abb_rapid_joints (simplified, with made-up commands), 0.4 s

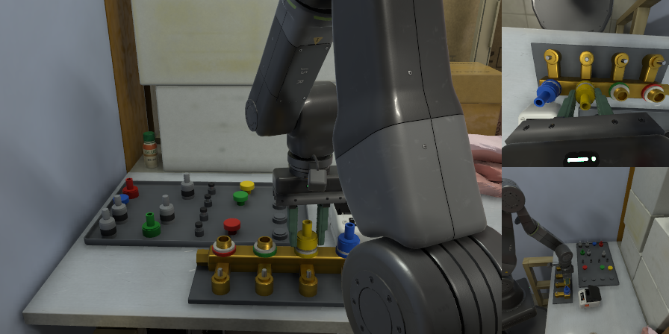R joints -3 29 115 0 36 -163, 396 -48 823, -1 0 -100, 25 97 0, 35. Torso joints 390. Base. Camera -186 249 1228, 87 -30 -39, -33 -94 -1
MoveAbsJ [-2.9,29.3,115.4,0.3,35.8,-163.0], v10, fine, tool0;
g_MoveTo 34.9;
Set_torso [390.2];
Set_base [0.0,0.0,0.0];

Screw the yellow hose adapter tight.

MoveAbsJ [-3.0,29.4,115.4,0.2,35.8,-113.9], v10, fine, tool0;
g_MoveTo 0.0;
Set_base [-0.1,0.0,0.0];
